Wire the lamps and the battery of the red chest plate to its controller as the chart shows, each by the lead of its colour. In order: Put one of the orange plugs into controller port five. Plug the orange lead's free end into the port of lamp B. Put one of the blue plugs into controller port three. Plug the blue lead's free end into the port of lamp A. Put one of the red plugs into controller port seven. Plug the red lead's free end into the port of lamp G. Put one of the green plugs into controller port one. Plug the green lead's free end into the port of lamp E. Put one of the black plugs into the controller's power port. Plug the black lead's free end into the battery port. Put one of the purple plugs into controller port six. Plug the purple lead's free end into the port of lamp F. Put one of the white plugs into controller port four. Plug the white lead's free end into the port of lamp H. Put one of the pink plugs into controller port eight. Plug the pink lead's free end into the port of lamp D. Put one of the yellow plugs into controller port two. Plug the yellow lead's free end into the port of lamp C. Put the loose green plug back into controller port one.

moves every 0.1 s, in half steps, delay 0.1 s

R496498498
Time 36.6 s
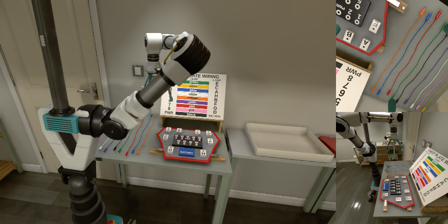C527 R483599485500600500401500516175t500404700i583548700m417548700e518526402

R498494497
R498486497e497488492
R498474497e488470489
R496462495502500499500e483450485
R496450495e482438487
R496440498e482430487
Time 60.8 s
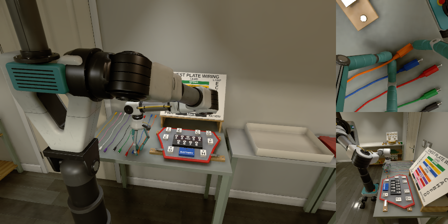C527 R461671464499600492406496465026t500493700i538521700m494503700e539576425

R500484513458500508500i499500499
R499480511452500507500i501501500
R499478511451500509500i501502500
R497478510451500509500
R497480510458500508500
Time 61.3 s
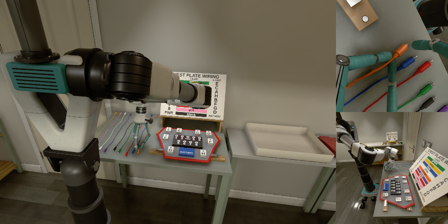C527 R462667464494592462407481469026t500493700i538522700m494503700e532574433

hold
hold
hold
hold
hold
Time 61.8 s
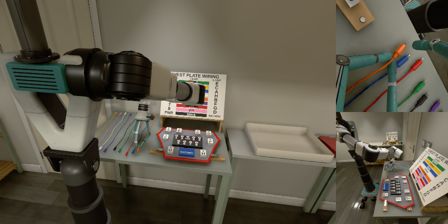C527 R461665464492587451408475471026t500493700i538522700m494503700e528574436

hold
Ri494496500
Ri497498502
Ri497498502
Ri497498502
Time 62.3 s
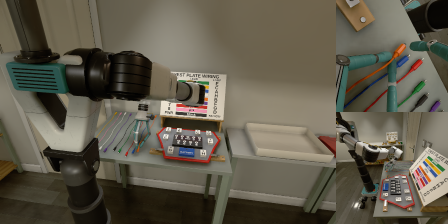C527 R461665464492587451407475471023t500493700i535520702m494503700e528574436

Ri494497500
Ri494496500
Ri494496500
Ri494497500
Ri494497500
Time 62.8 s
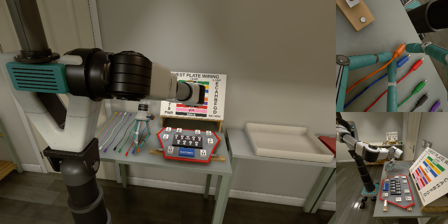C527 R461665464492587451407475471016t500493700i526515702m494503700e528574436

Ri494497500
Ri494497500
Ri494496499
Ri494496499
Ri494496499
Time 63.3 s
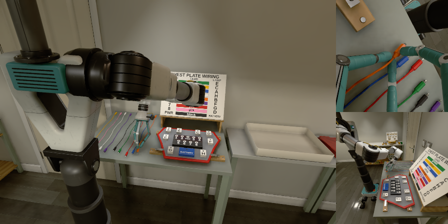C527 R461665464492587451407475471009t500493700i517510701m494503700e528574436

Ri494497499
Rt500501500i494497499
Ri494497499
Ri495497499
Ri494497499
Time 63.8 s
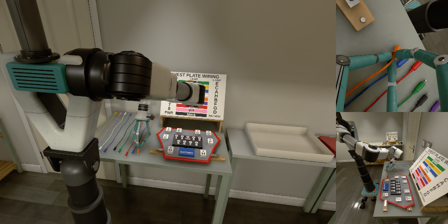C527 R461665464492587451407475471004t500493700i510506700m494503700e528574436

Rt500501499i494497499m501500499
Rt500502499i494496498
Ri493495497m502500498
Rt500503499i493495497m504500498
Ri493495497m505500499
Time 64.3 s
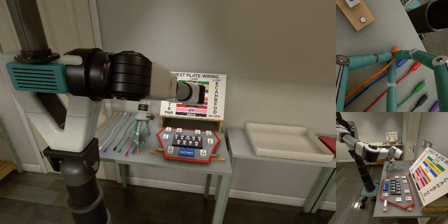C527 R461665464492587451407475471003t500493699i508505700m493503699e528574436

R499494498i494495498m506500499
R499486498t500504499m505501500
R498470497m505501500
R499448493m505501500
R504422486t500503500m505500499e530464496
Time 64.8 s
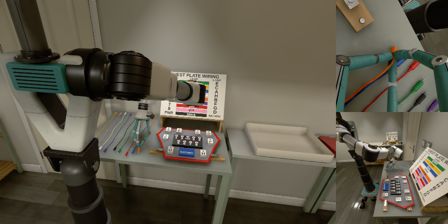C527 R461662464492587451407475471003t500494699i509504701m495505700e529572436

R509396480t500502500m504498498e542446495
R514378473
R517366466
R517362463
R517360463
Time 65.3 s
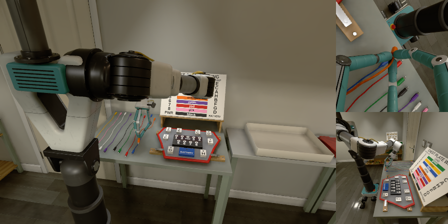C527 R464639459492587452407475471003t500494700i509504701m495504700e538561434

R517360463
R517360463
R521364465498498501500e536430481
R530378474502492503500e537436476
R544400485508482507500
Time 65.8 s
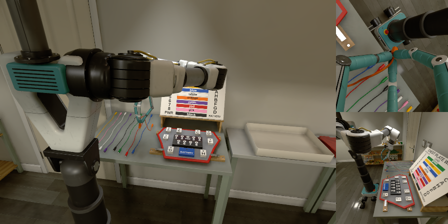C527 R469613453492588453408475470003t500494700i509504701m495504700e546548430

R566434506520466512500e548448454
R587472525528452516500e554462439
R604504540535440521500e555476431
R611528547536432523500
R615548549535426521500
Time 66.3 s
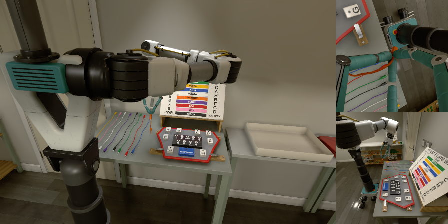C527 R486607459494594467425473439003t500494700i509504701m495504700e556542419

R617558550536424520500
R615566551535424515500
R614570550534426514500
R606576546530430512500
R591584540524442511500
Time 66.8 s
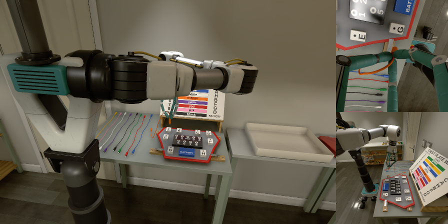C527 R509621470493599485468484407003t500494700i509504701m495504700e564546404

R568596530515460509500
R545604521506476508500
R524600511501488507500
R512588506498496504500
R504566502498498504500
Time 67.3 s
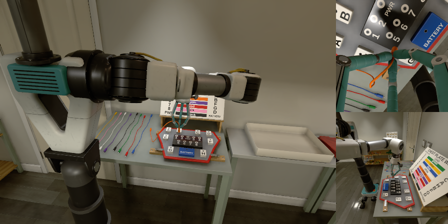C527 R518640475489599488487487402002t500494700i509504701m495504700e564553401

R503546500
hold
R499510498
hold
hold
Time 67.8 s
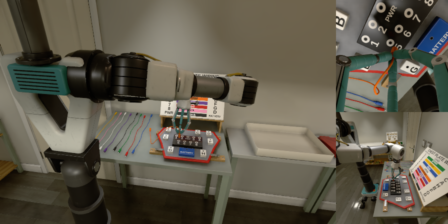C527 R519647475488599488487486402002t500494700i509504701m495504700e563555402

hold
hold
hold
hold
R498500497506502498500
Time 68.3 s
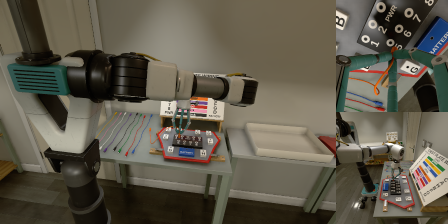C527 R519647475488599488487486402002t500494700i509504701m495504700e563555402

R496504495513502497500
R497508492522502495500
R495512491528502493500
R493514491526500494500
R491514492517500496500
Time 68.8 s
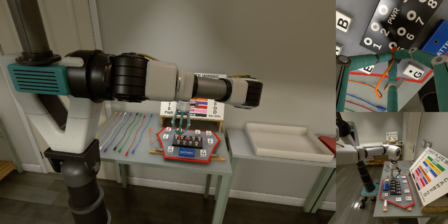C527 R519649475492600500486499401002t500494700i509504701m495504700e566555395

R489514496512500498500
R490514497503500498500
R492514499498500494500
R494512499494500489500
R494510499493500488500
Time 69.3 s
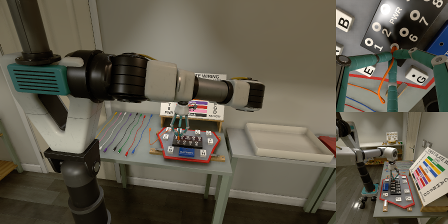C527 R518652475495600504486503401002t500494700i509504701m495504700e565557395

R497510500493500488500
hold
hold
hold
hold
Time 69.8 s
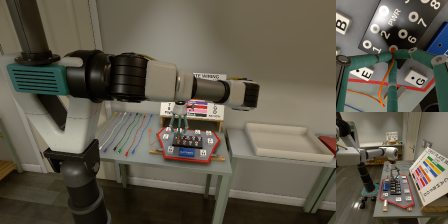C527 R518652475500600501486501401002t500493700i509503700m495504700e564558398

hold
R498506497
R499508496
R498510494
R498514494
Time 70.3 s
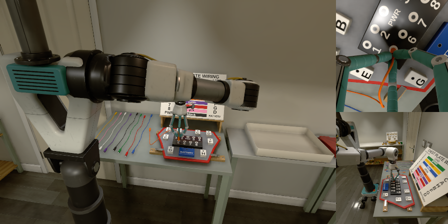C527 R518653475500600501486501401002t500493700i508503700m495504699e564558398

R498516494t500500499m500499500
R499516496t500501499m500498500
R499516496m500497500
R499516496t500504499i498499500m503496499
R498520494t500506498i498499500m506496498
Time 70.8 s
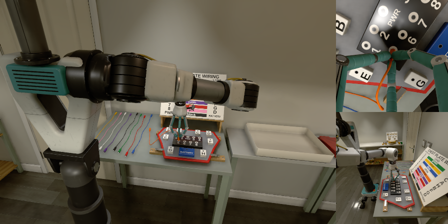C527 R518654475500600501486501401003t500491700i506502699m492503700e564559398

R499522493t500507498m506497498
hold
hold
R499518493
R499512496
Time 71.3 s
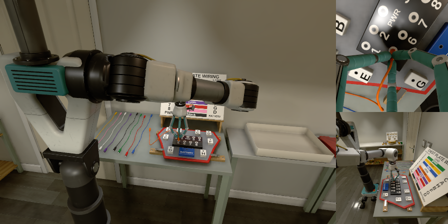C527 R518655475500600501486501401003t500493699i507503699m493504700e564559398

R496504495
R496502495m503497499
Rt500505499
R496502495t500504499i497498499
Rt500503499
hold
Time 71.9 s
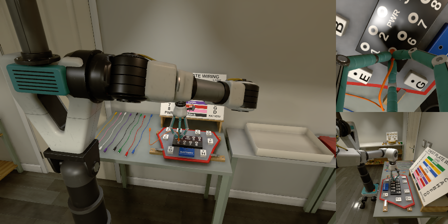C527 R518655475500600501486501401003t500492700i508503699m493504700e564559398

R496502498
hold
Rt500503499i498499499m502498499
Rt500501500i499499500m501499500
R498500497t500499500i501500500m499500500
R496492495t500498500i501501500m499500500
R496478495t500498500i502501500m498501500
R496446498t500497500i502502500m497502500
R496412501t500494500i505503500m495503500
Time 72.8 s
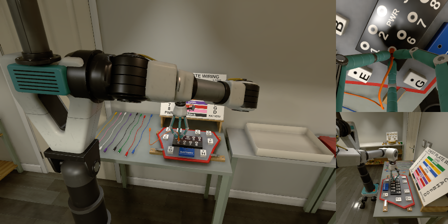C527 R518652475500600500486500401009t500490700i510504699m491506700e564558398

R488384507500502500500t500490500i509506500m491505500
R480374513499506498500t500486500i512508501m488507500e503458513
R468388528499522498500t500485500i514509501m486508500e494466531
R459414538498544501500i509506500e485476545
R454450542498572501500
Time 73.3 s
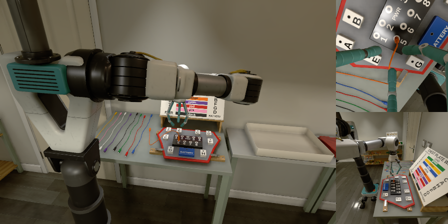C527 R515631479500600501477501403047t500470700i526515700m474515700e564551402

R454474542498594501500
R456490538500610500500
R457496536501618502500
R459498535501620502500
R459500535501622502500
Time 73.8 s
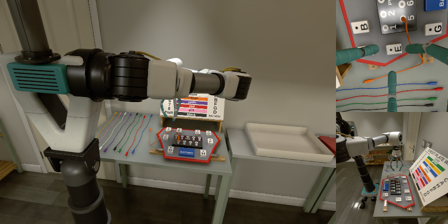C527 R506628487499600501419500442050t500469700i527516700m473516700e559554411

R459498538501622502500
R459500538501622502500e472516538
R459498538500622503500e470514539
R457498536500622503500e470514536
R459498535500622503500
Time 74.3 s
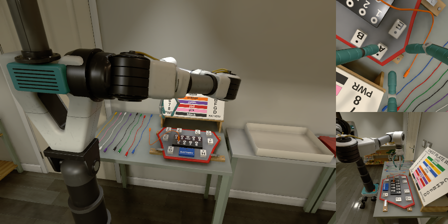C527 R499629495499600501402499521050t500469700i527516700m473516700e553557419

R457500536501622502500
R459500535501622502500
R457500536501622502500
R460498537500622503500
R457500536500622503500e461520534
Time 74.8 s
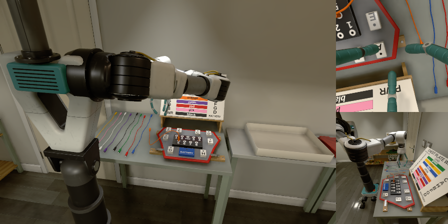C527 R491629502499600502450498586050t500469700i527516700m473516700e545562426

R457500536500622503500e461516534
R459502535501620502500
R460512537501616502500
R457530536501608502500
R457566539501592502500
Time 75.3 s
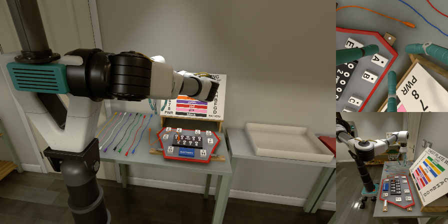C527 R483631510499600502527498596050t500469700i527516700m473516700e536566433

R456600541501576502500
R456628538501562502500
R457638536501552502500e432562514
R464622531503542500500e439552510
R470598524503532500500e449540507
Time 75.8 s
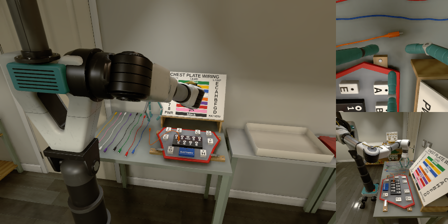C527 R475654518499600502566499575050t500469700i527516700m473516700e523578437

R481560515503520500500e468524505
R489530506
R496508501503504500500
hold
hold
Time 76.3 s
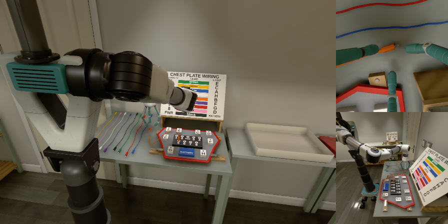C527 R473662520499600503573498569050t500469700i527516700m473516700e519581438

R499498498
Rt500501500i502501500m501499500
hold
Ri502501500
Ri502501500
Rt500501500i502501500m501499500
Ri502501500
Ri502501500
Rt500501500i502501500m501500500
Ri502501500
Ri502501500
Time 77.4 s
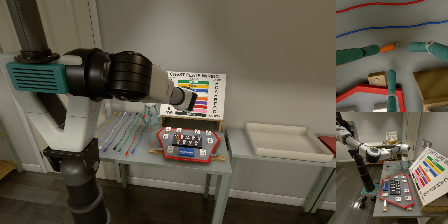C527 R473662520499600503573498569051t500471700i533519699m475515700e519581438

Rt500501500i502501500m501499500
Ri502501500
Ri502501500
Rt500501500i502501500
Ri502501500m501500500
R496500495500502500500t500503501i502501500m503498501
R494512487500512500500
R492526473500524500500t500503501m503498501
R490536465499534498500t500504500m504498500
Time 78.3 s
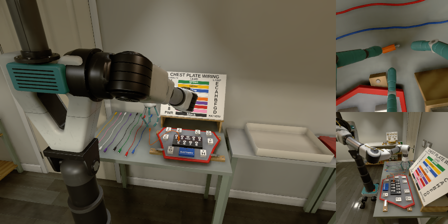C527 R473664519499600503576498565048t500476701i536521699m479512701e519582437

R490538462499536498500t500504500m505498500
R491532469500528500500t500505500m505497500
R494524479500518500500t500505500m505497500
R496516488t500505500m505497500
Rt500506499m505497499
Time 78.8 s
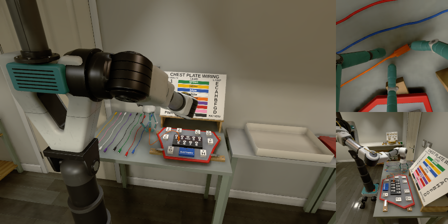C527 R472670513500600503586498551037t500483701i537521699m486508701e519587433

R498504497t500506499m506497499
Rt500506499m506497499
Rt500505499m505497499
R499498498502500499500t500504500i498500501
R497496500510500500500t500503500
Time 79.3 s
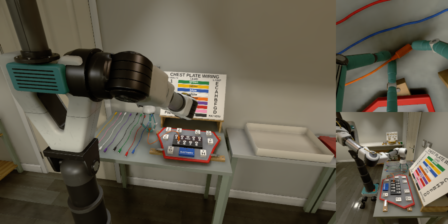C527 R472671513500600503586498550026t500492699i537521700m494504699e519587433

R497494500520500499500i497500501
R499490498531500501500i498499500
R499486498541500500500i500500499
R500482497547500501500i501500499
R499480496551500500500i502500500e553522432
